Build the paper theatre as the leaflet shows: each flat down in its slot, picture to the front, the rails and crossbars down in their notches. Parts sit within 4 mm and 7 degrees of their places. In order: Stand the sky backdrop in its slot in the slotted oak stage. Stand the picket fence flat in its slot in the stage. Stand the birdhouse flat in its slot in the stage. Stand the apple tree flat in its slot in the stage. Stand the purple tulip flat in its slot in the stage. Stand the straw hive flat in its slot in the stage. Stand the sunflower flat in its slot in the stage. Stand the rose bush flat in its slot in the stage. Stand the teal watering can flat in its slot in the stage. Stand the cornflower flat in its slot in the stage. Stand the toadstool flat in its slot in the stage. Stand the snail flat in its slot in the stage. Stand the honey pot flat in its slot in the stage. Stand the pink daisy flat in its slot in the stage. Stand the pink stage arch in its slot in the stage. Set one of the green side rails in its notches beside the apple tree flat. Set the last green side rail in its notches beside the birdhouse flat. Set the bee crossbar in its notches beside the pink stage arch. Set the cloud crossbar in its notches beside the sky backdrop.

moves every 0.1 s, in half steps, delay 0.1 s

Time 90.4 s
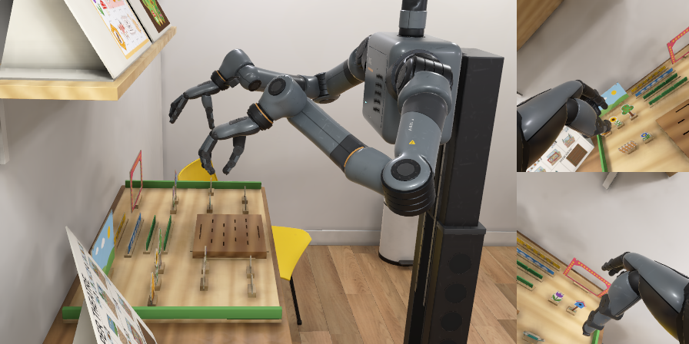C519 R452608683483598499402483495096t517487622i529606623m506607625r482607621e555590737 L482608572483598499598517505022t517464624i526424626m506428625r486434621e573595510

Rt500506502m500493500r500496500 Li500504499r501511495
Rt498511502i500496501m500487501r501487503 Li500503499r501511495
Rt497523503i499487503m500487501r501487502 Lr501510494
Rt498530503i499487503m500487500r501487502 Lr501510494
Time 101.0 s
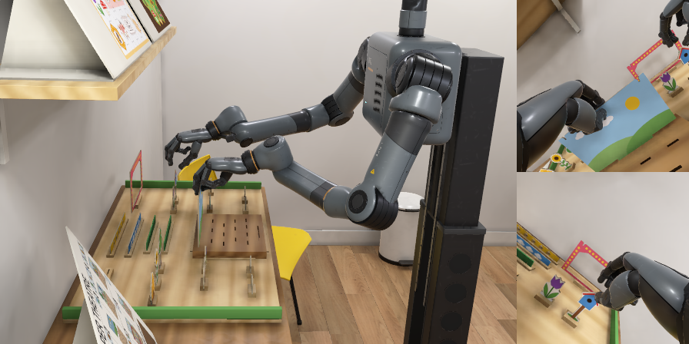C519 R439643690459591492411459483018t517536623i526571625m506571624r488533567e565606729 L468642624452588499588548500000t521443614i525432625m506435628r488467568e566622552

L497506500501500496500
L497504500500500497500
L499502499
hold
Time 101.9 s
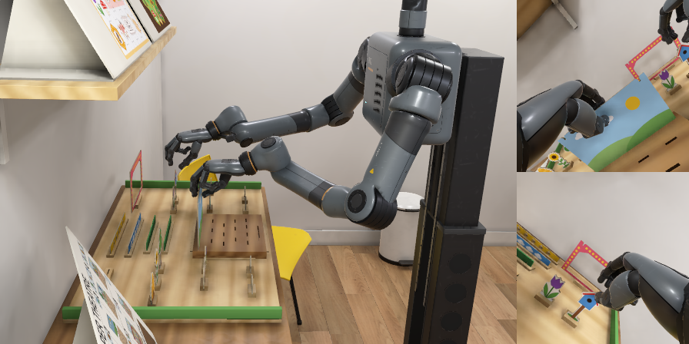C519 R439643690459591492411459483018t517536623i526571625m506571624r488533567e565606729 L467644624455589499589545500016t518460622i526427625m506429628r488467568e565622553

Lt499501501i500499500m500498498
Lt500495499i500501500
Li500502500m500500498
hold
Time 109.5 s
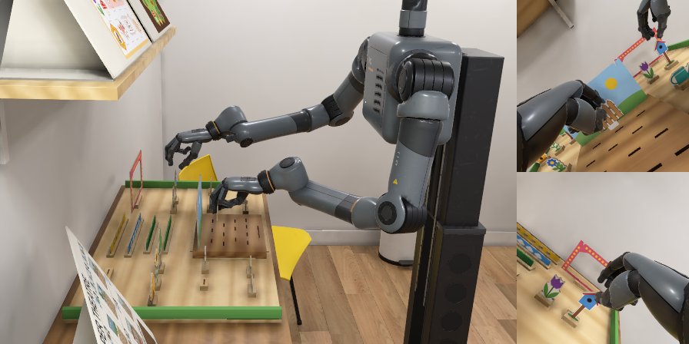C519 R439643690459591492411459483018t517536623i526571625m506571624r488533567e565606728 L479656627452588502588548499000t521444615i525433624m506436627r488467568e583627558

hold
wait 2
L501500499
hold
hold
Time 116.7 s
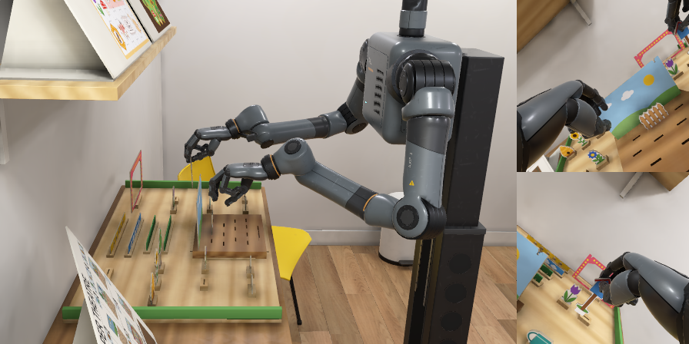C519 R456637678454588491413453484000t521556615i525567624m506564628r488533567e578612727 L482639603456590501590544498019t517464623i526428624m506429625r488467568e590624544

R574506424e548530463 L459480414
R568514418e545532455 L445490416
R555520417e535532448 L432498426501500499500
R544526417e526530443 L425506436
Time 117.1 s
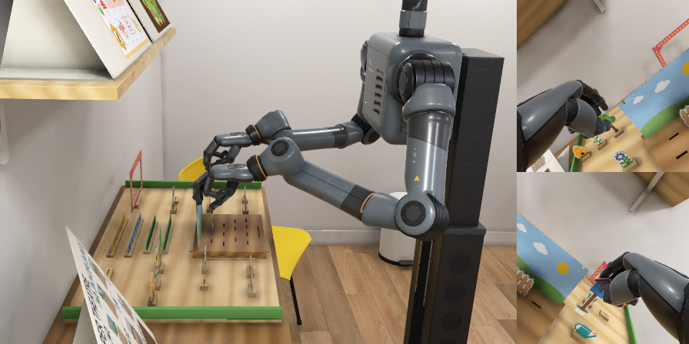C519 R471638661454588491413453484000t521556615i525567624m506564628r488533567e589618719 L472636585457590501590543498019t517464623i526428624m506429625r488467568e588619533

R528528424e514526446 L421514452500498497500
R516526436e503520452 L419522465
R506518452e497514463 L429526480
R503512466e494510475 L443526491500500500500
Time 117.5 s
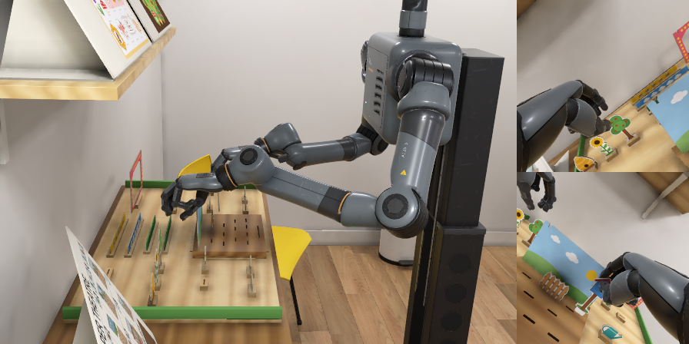C519 R477643646454589491413454484000t521556615i525567624m506564628r488533567e593624707 L455639575459591501591541499019t517464623i526428624m506429625r488467568e577616531

R501506482e496504487 L460522500
L475516503
L489510503
hold
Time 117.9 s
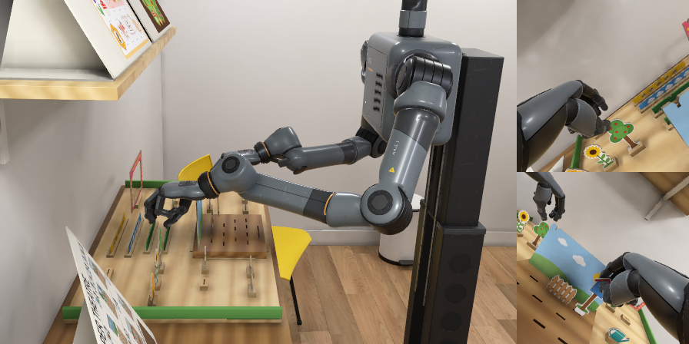C519 R477644643454588491413453484000t521556615i525567624m506564628r488533567e592625704 L447644575459591501591541498019t517464623i526428624m506429625r488467568e570616534

hold
hold
R500502500500502500500 L500502500
R497504500500504503500 L499506501
R497508500500504506500 L499510501
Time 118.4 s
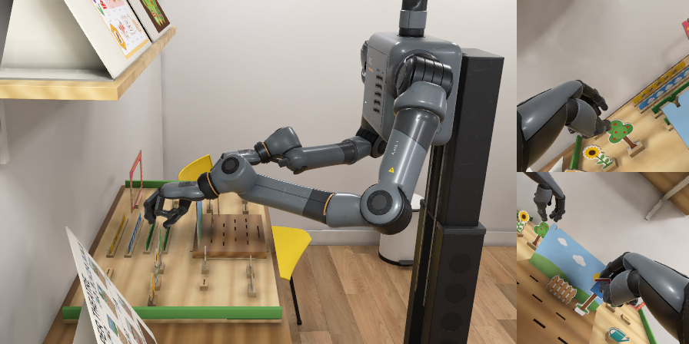C519 R477645643454588491413453484000t521556615i525567624m506564628r488533567e592625704 L447644575459591501591541498019t517464623i526428624m506429625r488467568e569616534

R499508499500506506500 L500512500
R499508499500506506500 L501512499
R496508499501506507500 L500510500
R496510499 L500510500
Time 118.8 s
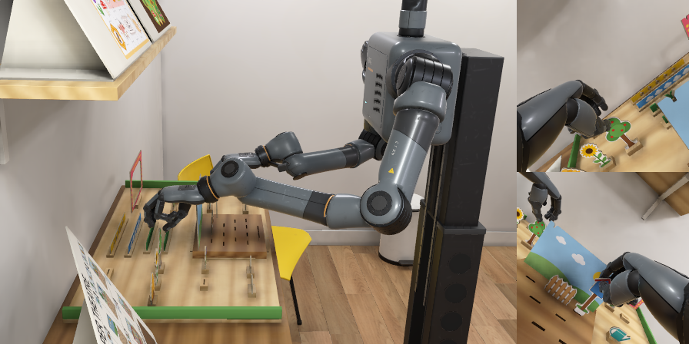C519 R476646643450587493414450488000t521556615i525567624m506564628r488533567e594626700 L447647575459591501591541499019t517464623i526428624m506429625r488467568e570617535

R496508499 L501510501
R494508500 L501510501
R494508500 L500510500
R494508500 L500512500
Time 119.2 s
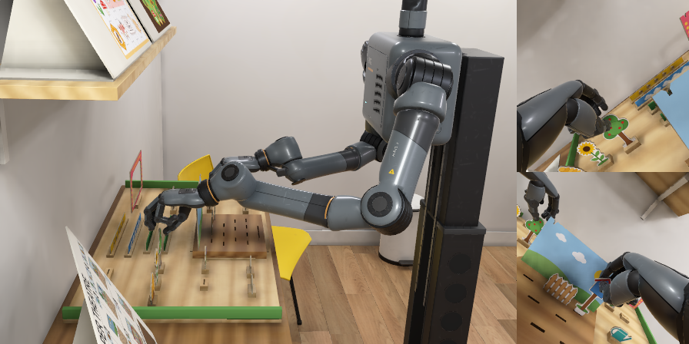C519 R475648642449586495415448489000t521556615i525567624m506564628r488533567e595626697 L447649576459591501591541499019t517464623i526428624m506429625r488467568e570617536

R496506499 L500510500
R497506500 L500510500
R497506500 L500512500
L501512499
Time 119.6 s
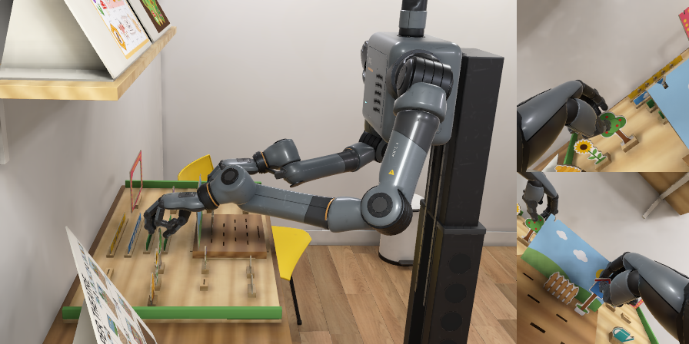C519 R474650642449586495415448489000t521556615i525567624m506564628r488533567e594627697 L447651576459591501591541498019t517464623i526428624m506429625r488467568e570618537

R500504500 L500510500
R503508500 L501508501
R503510500 L501504501
R501508501
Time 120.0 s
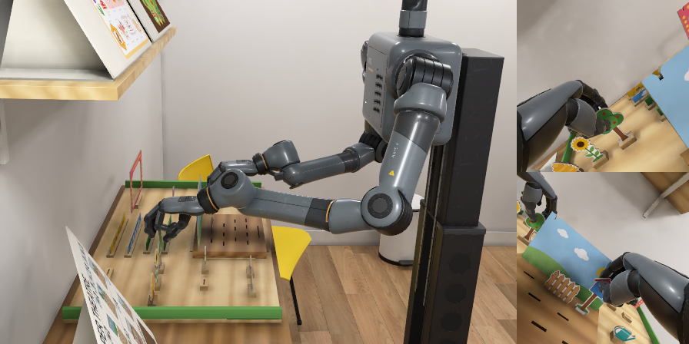C519 R474651642449586495415448489000t520556615i525567624m506564628r488533567e594627696 L447653576459591501591541498019t517464623i526428624m506429625r488467568e571618538

R500508500
R500508500
hold
hold
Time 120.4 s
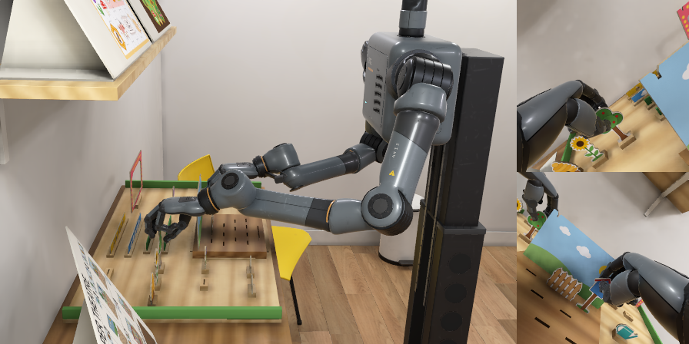C519 R474653642448586494415448489000t520557615i525568624m506564628r488533567e595627696 L447654576459591501591541499019t517464623i526428624m506429625r488467568e571618538

hold
Rt502505498i500499500m500502500
Rt498480507i501507500m500507500
Rt498476509m500507500
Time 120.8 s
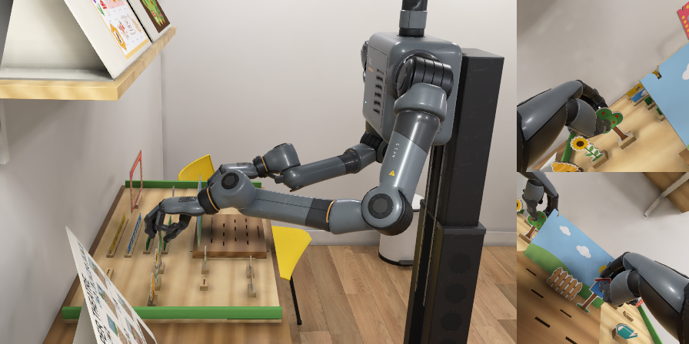C519 R474653642449586494415448489000t521557615i526570625m506566629r488533567e595627696 L447654576459591501591541499019t517464623i526428624m506429625r488467568e571618538

R500500500t498475508i501505499m500507500
Rt498490503i500502500m500503499
Rt498501500i500499500m500502498 L500500500
hold
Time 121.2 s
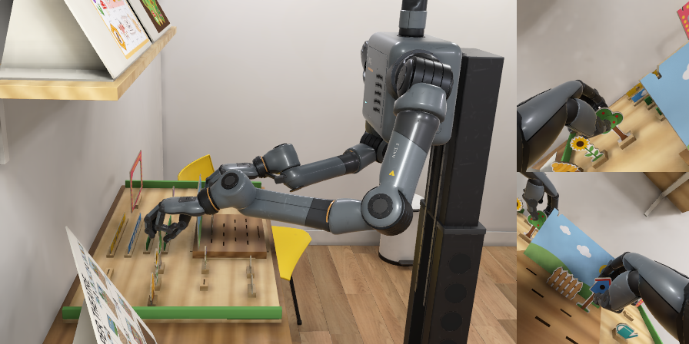C519 R474653642449586495415448489025t518532623i526575624m506573628r488533567e595627696 L447654576459591501591541499019t517464623i526428624m506429625r488467568e571618538

Rt499503500m500501498
Rm500499498 L500500500
hold
Rm500500499
hold
Lt501490498i499506501m500507500
Lt505474489i499508499m500506501
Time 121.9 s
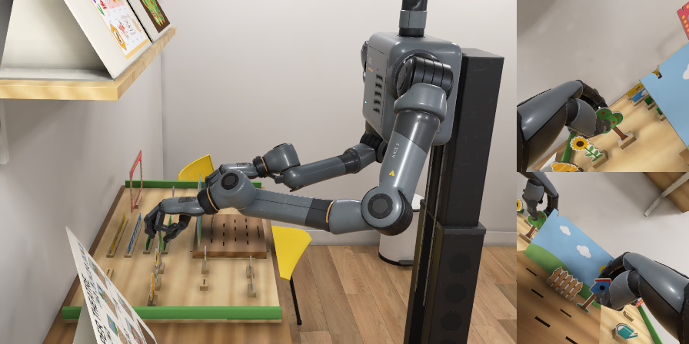C519 R474653642449586494415448489021t517536623i526574624m506573625r488533567e595627696 L447654576459591501591541499018t517463623i526428624m506429625r488467568e571618538

Li499509498m500506501
Li499510498m500506501
L500498500500502500500t504483487m500507500
Lt505478483i499510497m500507499
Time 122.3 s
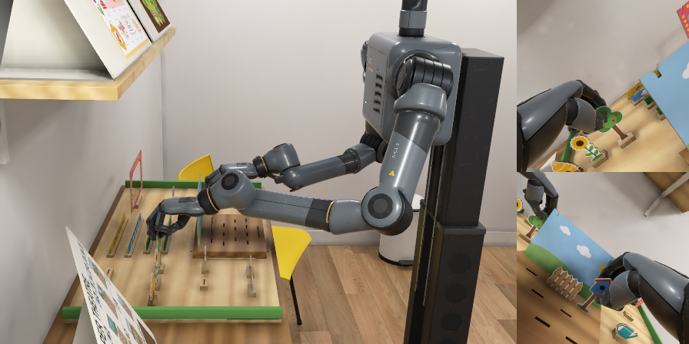C519 R474653642449586494415448489021t517536623i526574624m506573624r488533567e595627696 L447654575459591501591541498000t520447617i525433625m506435627r488467568e571618538

Lm500509498
Lt504482487
Li499512497
Lt503484488
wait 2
R500476500 L503498500500500506500
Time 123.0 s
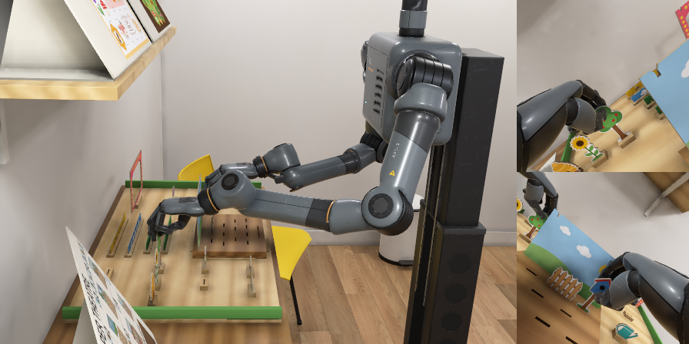C519 R474653642449586494415448489021t517536623i526574624m506573624r488533567e595627696 L447654575459591502591541498000t521443615i525432625m506435628r488467568e571618538

R499448501500500497500 L507494501500500511500
R496424504 L508474503
R492412508501500496500e462496527 L511456500
R476412521500498494500 L525438500
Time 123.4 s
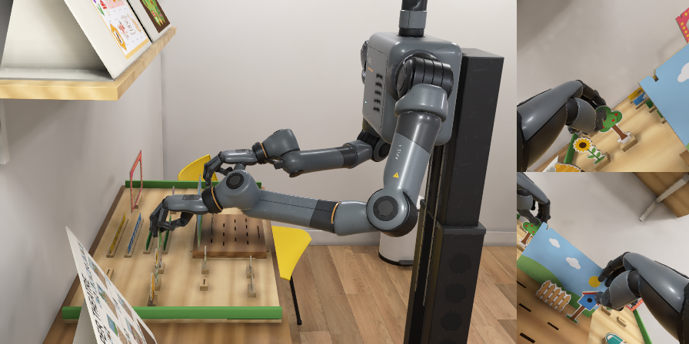C519 R473640643450586494414450489021t517536623i526574624m506573624r488533567e592626698 L449650576455589502589545498000t521443614i525432625m506435628r488467568e574619538

R459426535500498494500 L545432506500498500500e527488468
R441458551500500494500 L566438513e541492470
R429494562 L581448521500500500500
R428526564500500497500 L586460533
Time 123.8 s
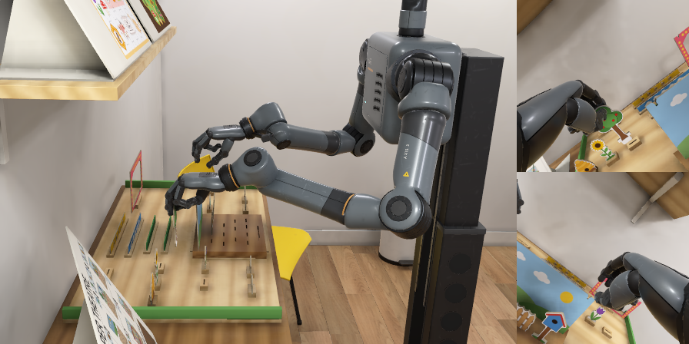C519 R463628652454588494412453488021t517536623i526574624m506573624r488533567e580624705 L460636577454589501589546498000t521443614i525432625m506435628r488467568e579617532

R431546558499498496500 L583474547500500500500
R433558552500498494500 L575496564
R441564548 L559514576500500500500e531520537
R452560537500500497500 L538530581e514522545
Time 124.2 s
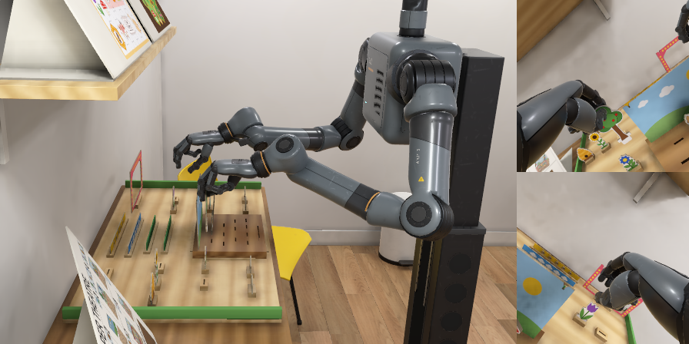C519 R448638664457590493411457487021t517536623i526574624m506573624r488533567e571621710 L477632588454589502589546498000t521443614i525432625m506435628r488467568e590619534

R462554527 L520540579e501524549
R473542518 L507544569500500500500e493520547
R483530511500500500500 L499538555e489514537
R492516506 L496530541
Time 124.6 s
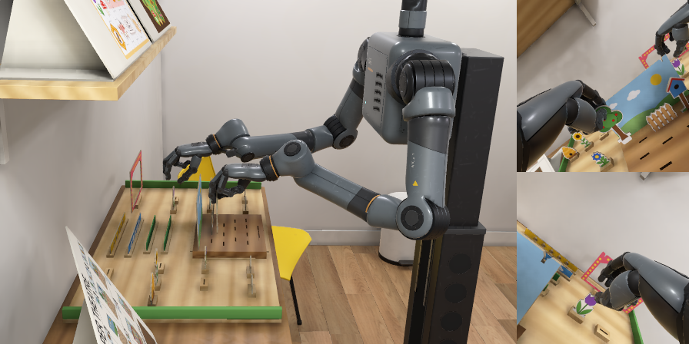C519 R441649669458591493410458487021t517536623i526574624m506573624r488533567e566620709 L481640604453588501588547499000t521443614i525432625m506435628r488467568e592624544

L496520527
L499510513
hold
hold
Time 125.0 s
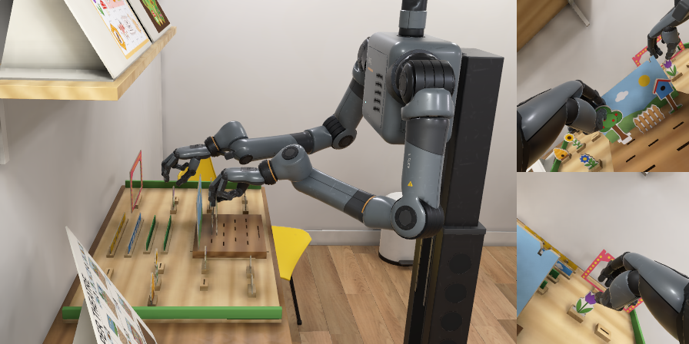C519 R440650670458591493410458487021t517536623i526574624m506573624r488533567e566620709 L480644609453588501588547499000t521443614i525432625m506435628r488467568e590626548

L500500500
hold
R501502499 L500502500
R501506499 L499506499500500503500
R501510499 L497508500
R501512499500500497500 L497508500499500501500
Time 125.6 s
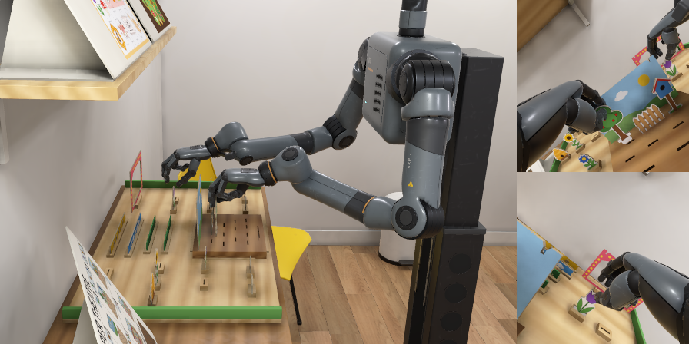C519 R440651670458591493410458487021t517536623i526574624m506573624r488533567e566620709 L480645609452588501588548498000t521443614i525432625m506435628r488467568e590626548

R500512500 L496508501499500501500
R500510500 L496508501500500503500
R500510500 L496508501
R500510500 L496508499
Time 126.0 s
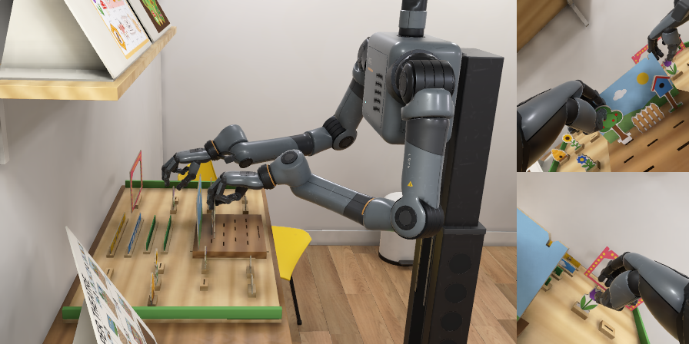C519 R440653669459591493410459487021t517536623i526574624m506573624r488533567e566620708 L479647609451587501587549498000t521443614i525432625m506435628r488467568e590626549

R500510500 L494508497
R500510500 L493510499
R500512500 L494508500
R500512500 L497506500
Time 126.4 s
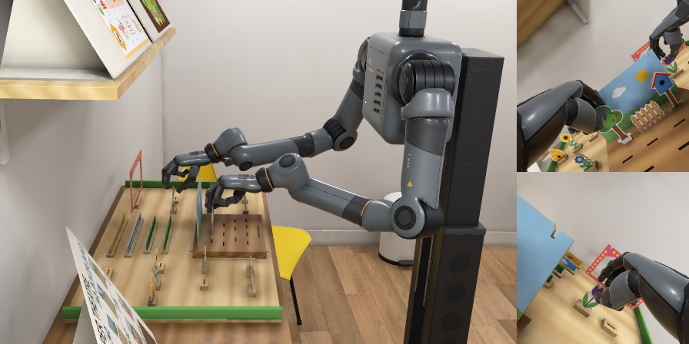C519 R440656669459591493410459487021t517536623i526574624m506573624r488533567e566621707 L477649609451587501587549498000t521443614i525432625m506435628r488467568e590626549

R501510499 L497506500
R501510499
R500512500 L499504501
R500512500 L500504500
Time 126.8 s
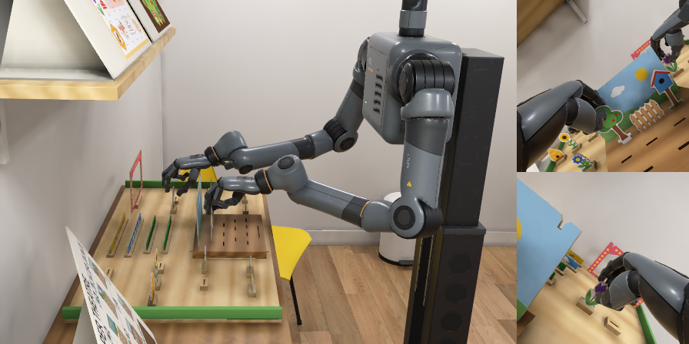C519 R440658669459591493410459487021t517536623i526574624m506573624r488533567e566621706 L477650609451587501587549498000t521443614i525432625m506435628r488467568e589626549

R500508500 L500506500
L503508500
L503508500
L501508501
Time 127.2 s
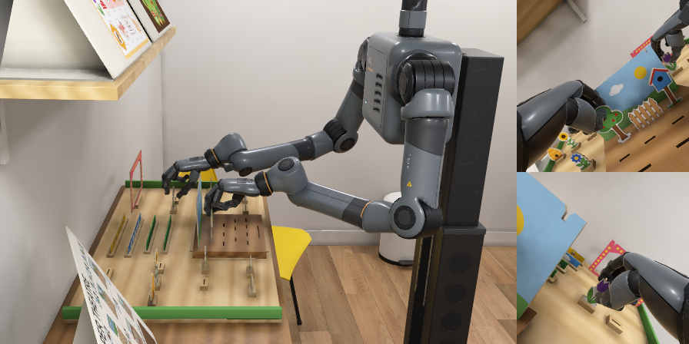C519 R440660669459591493410459487021t517536623i526574624m506573624r488533567e566622705 L477651609451587501587549498000t521443614i525432625m506435628r488467568e590626549

L500508500
hold
hold
Lt500498499i500501500m500498500
Lt496522508i501493500m500492500
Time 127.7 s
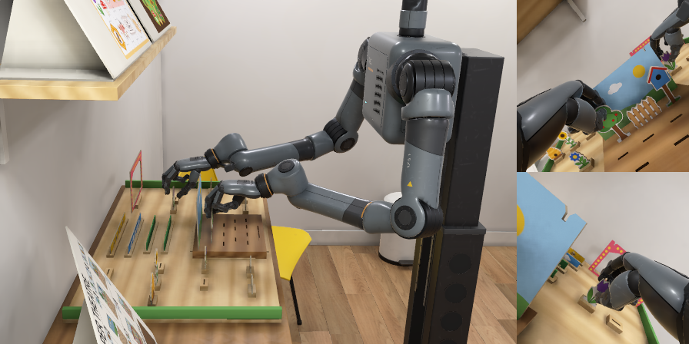C519 R440660669459591493410459487021t517536623i526574624m506573624r488533567e566622705 L477652609451587501587549498000t521443614i525432625m506435628r488467568e590626550

Lt495526510
Lt495526508i501494499m500494500
R500500500 Lt498509503i500499500m500499499
Lt500498500i500502500m500499498
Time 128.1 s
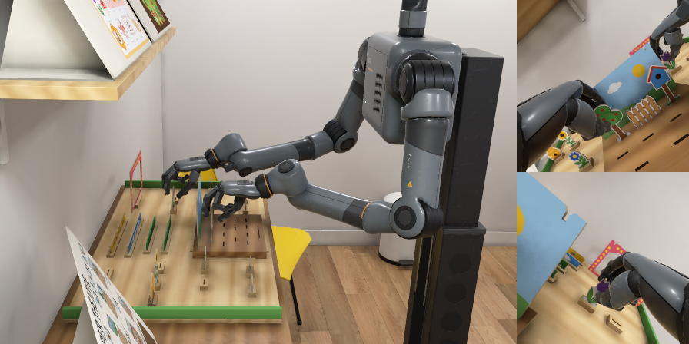C519 R440660669459591493410459487021t517536623i526574624m506573624r488533567e566622705 L477653609451587501587549498026t516469624i526425624m506427628r488467568e590626550

Lt501494499m500499498
Lm500499498
hold
Lm500500499
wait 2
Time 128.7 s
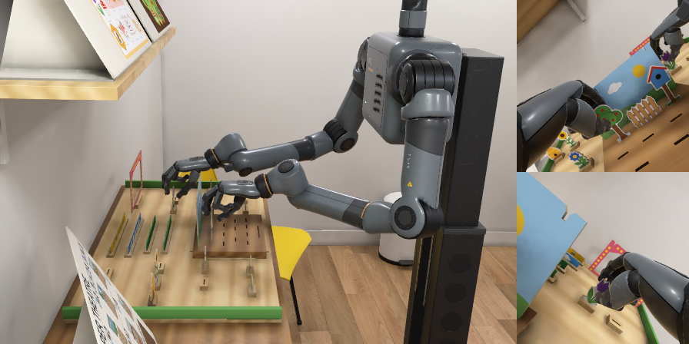C519 R440660669459591493410459487021t517536623i526574624m506573624r488533567e566622705 L477653609451587501587549498020t517464623i526427625m506427625r488467568e590626550

Rt504521492i499495501m500494501
Rt505525489i499492499
Rt505521490i499491499m500494501
R500500500t504515491i499490498m500494501
Rt505520486m500493500
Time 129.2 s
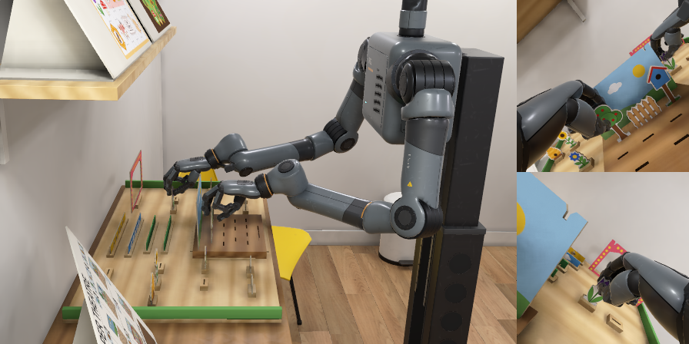C519 R441660669460591493410459487000t520554617i525568624m506568626r488533567e567622705 L477652609451587501587549498020t517464623i526427625m506427625r488467568e590626550

Rt505521484m500492499
Rm500491498
Rt504519486
Ri499490498
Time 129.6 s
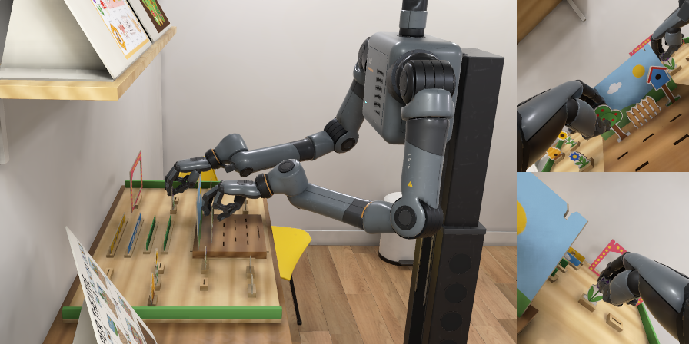C519 R441660669460591493410459487000t522557615i525568625m506565627r488533567e567622705 L477652609451587501587549498020t517464623i526427625m506427625r488467568e590626550

Rt502518487
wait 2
R500498500499500507500 L500476500
R503494500499500513500 L500450497499498499500
R503472500 L506434477e496494479
R504448499 L514432452500500497500
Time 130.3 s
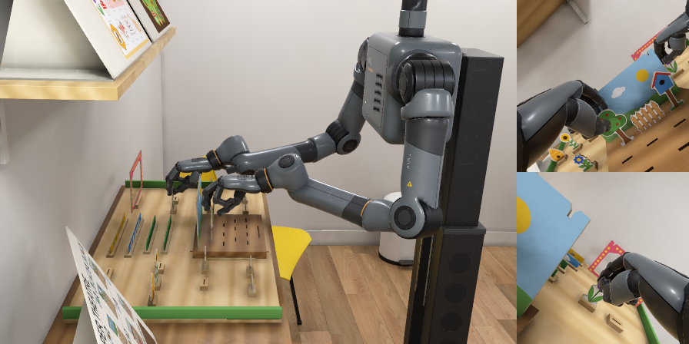C519 R441660669456589493412455487000t521557615i525569625m506565628r488533567e569623703 L477647609451587500587549499020t517464623i526427625m506427625r488467568e589626550

R507428490 L514446424t500500501
R511414480e494488528 L511466404500500497500
R518410467500500503500e494490520 L503486395500500497500
R527412456 L493498394500500497500
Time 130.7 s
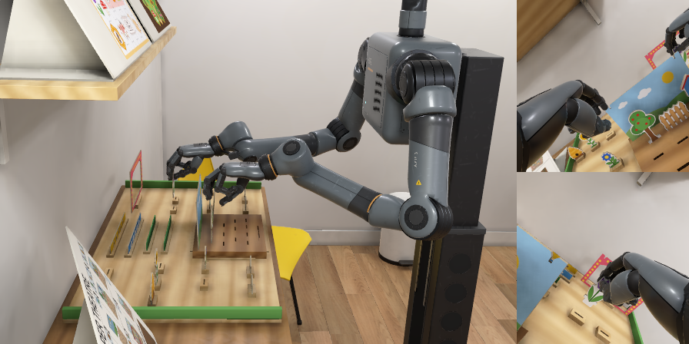C519 R442645668454589493412454487000t521557615i525569625m506565628r488533567e569621708 L480636594453588501588547499021t517464624i526427625m506427625r488467568e593622538

R535422445 L479508397500500497500
R541430439 L469516401500500497500e500464449
R547438434 L459526405500500497500e489466455
R554448429500500503500 L451530408500500497500
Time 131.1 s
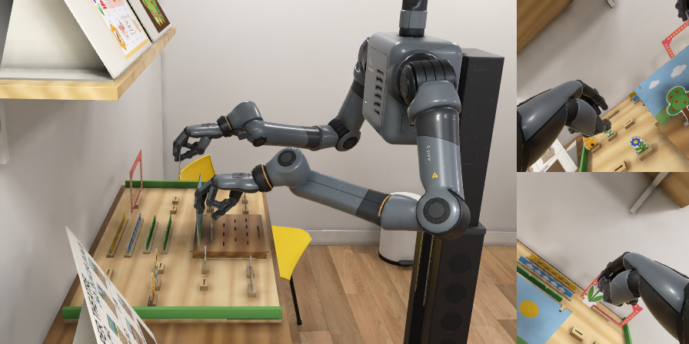C519 R450628656453588493413453487000t521557615i525569625m506565628r488533567e569621707 L476637572455589501589545498020t517464624i526427625m506427625r488467568e596614526

R562460427 L444532412500500497500
R568472427 L441534418500500497500
R569492428 L439534425500498497500
R571514429499500501500 L439532431
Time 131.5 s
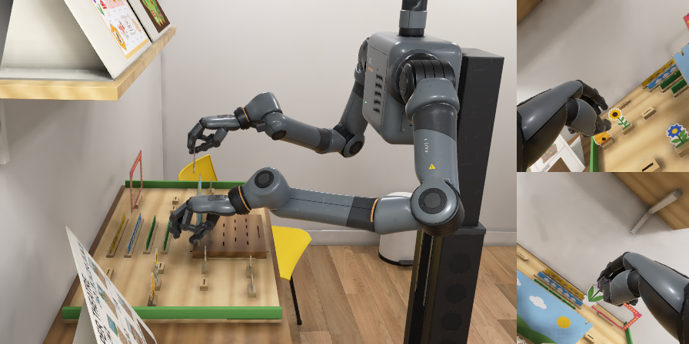C519 R463618641452587493414451488000t521557615i525569625m506565628r488533567e572624700 L464645553457590502590543498020t517464624i526427625m506427625r488467568e590609519

R565538432e542512477 L448528439500500497500
R558554436 L459522448
R551568438499498501500 L472514460
R542574441 L482508473
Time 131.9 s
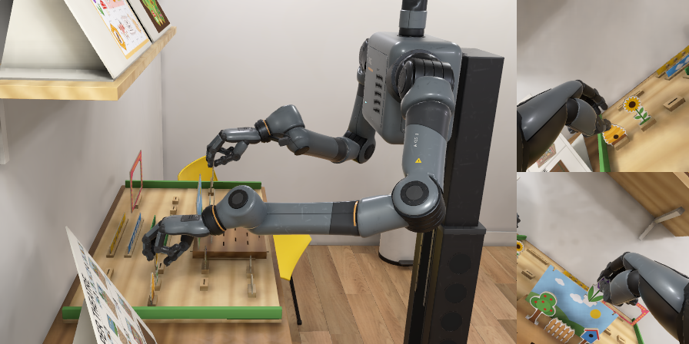C519 R477625626451587493414451488000t521557615i525569625m506565628r488533567e580627694 L452651539459591502591541498020t517464624i526427625m506427625r488467568e580606517

R535576442e518504482 L492504486
R527574445501500501500e489500497
R520566452e480500497
R514554463e489500492
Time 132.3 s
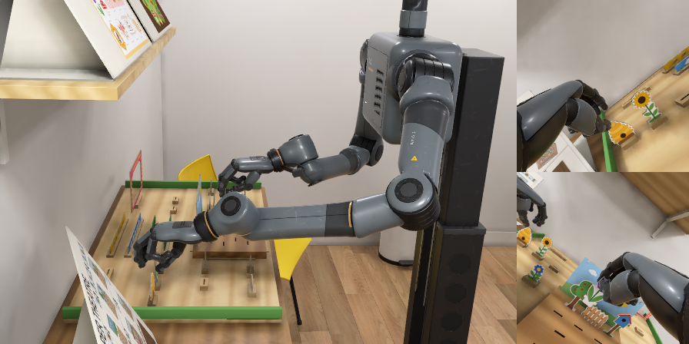C519 R485641613450586493415449488000t521557615i525569625m506565628r488533567e584628690 L450652535459591502591541498020t517464624i526427625m506427625r488467568e578605517

R510538470e484500496
R507526479e475498506
R503514492e482498507
R501504499
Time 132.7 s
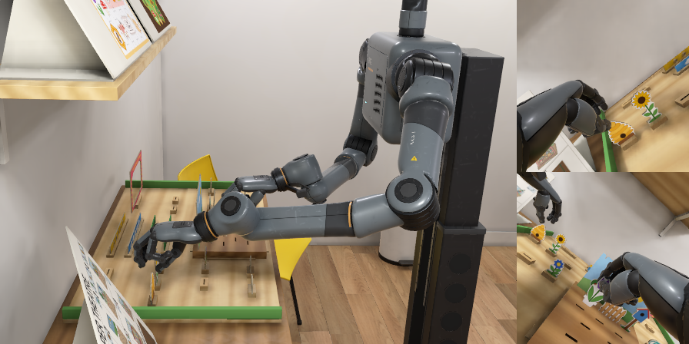C519 R487651606450586493415449488000t521557615i525569625m506565628r488533567e580628689 L450652535459591502591541498020t517464624i526427625m506427625r488467568e578605517

hold
hold
hold
hold
R499502501499500499500 L500502500
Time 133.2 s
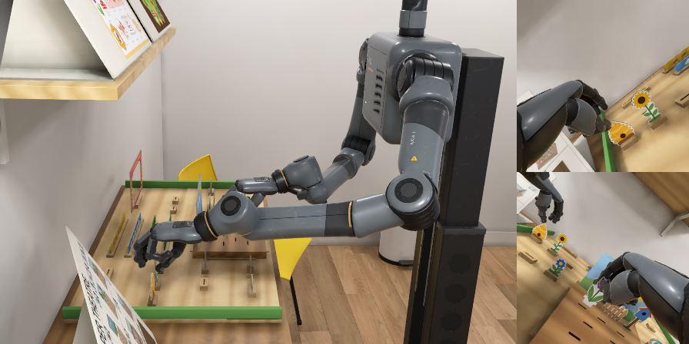C519 R487651606450586492415449488000t521557615i525569625m506565628r488533567e579628690 L450652535459591502591541498020t517464624i526427625m506427625r488467568e578605517

R496504501499498496500 L500506500
R494506500500498494500 L500510500
R493506499501500493500 L500512500
R493506499501500493500 L500512500
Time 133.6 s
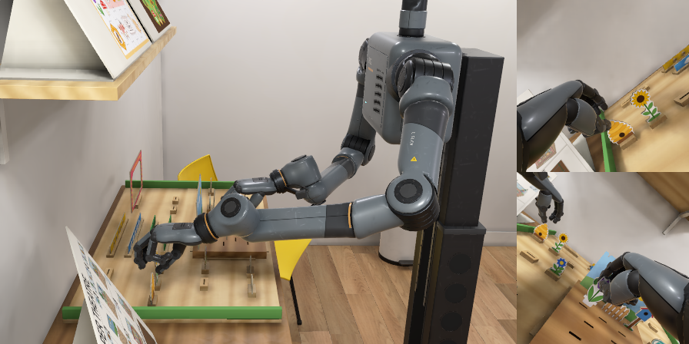C519 R487652606452587492414451487000t521557615i525569625m506565628r488533567e579628690 L450653535459591502591541498020t517464624i526427625m506427625r488467568e578606518

R494506500 L500512500
R494508500 L501512501
R494508500 L501510501
R496508501 L500510500499500499500
